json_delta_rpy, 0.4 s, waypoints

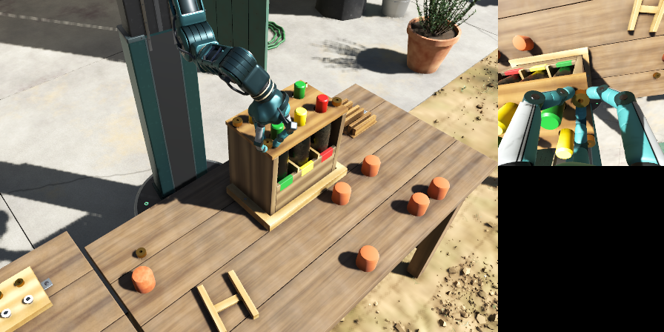R 540 39 292, 0 0 -100, -47 -88 0, 23, tips 0 -20 151, 16 10 151, -17 10 151. Base. Camera 1212 -408 1037, -60 35 -72, 51 86 0

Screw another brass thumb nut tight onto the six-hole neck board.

{"arm": {"position": {"x": -0.2, "y": -0.1, "z": 1.1}, "rotation": {"roll": 0.1, "pitch": -0.3, "yaw": -22.8}, "grip": 0.16, "thumb": {"thumb_x": 0.0, "thumb_y": -0.9, "thumb_z": -0.3}, "index": {"index_x": 1.2, "index_y": 0.1, "index_z": 0.2}, "middle": {"middle_x": -0.9, "middle_y": 0.4, "middle_z": 0.0}}, "base": {"forward": -0.1, "left": 0.0, "turn_left": 0.0}}
